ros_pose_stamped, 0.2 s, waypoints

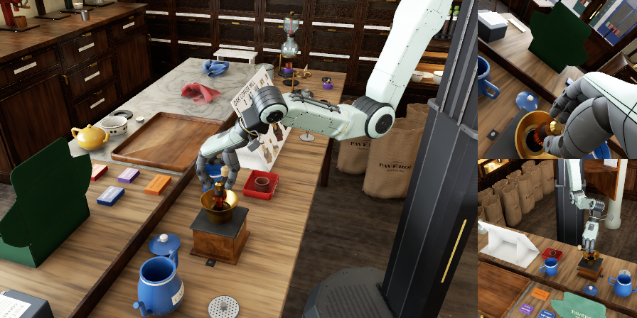R 640 122 218, 1 0 -100, 92 -40 1, 32, tips 19 30 149, 31 81 150, 8 82 150, -13 49 76. Base. Camera 697 994 817, -11 -85 -52, -99 13 0
pose: {position: {x: 0.6402, y: 0.1217, z: 0.2178}, orientation: {x: 0.837, y: 0.548, z: 0.002, w: 0.004}}
gripper: {position: 0.0325}
thumb: {thumb_x: 0.0189, thumb_y: 0.0296, thumb_z: 0.1487}
index: {index_x: 0.0309, index_y: 0.0806, index_z: 0.1497}
middle: {middle_x: 0.0081, middle_y: 0.0818, middle_z: 0.1499}
ring: {ring_x: -0.0132, ring_y: 0.0488, ring_z: 0.0763}
base: {forward: 0.0000, left: 0.0000, turn_left: 0.000}

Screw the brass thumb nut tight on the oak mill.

pose: {position: {x: 0.6394, y: 0.1214, z: 0.2177}, orientation: {x: 0.744, y: 0.669, z: 0.003, w: 0.004}}
gripper: {position: 0.0317}
thumb: {thumb_x: 0.0191, thumb_y: 0.0301, thumb_z: 0.1488}
index: {index_x: 0.0309, index_y: 0.0807, index_z: 0.1497}
middle: {middle_x: 0.0081, middle_y: 0.0815, middle_z: 0.1499}
ring: {ring_x: -0.0132, ring_y: 0.0481, ring_z: 0.0788}
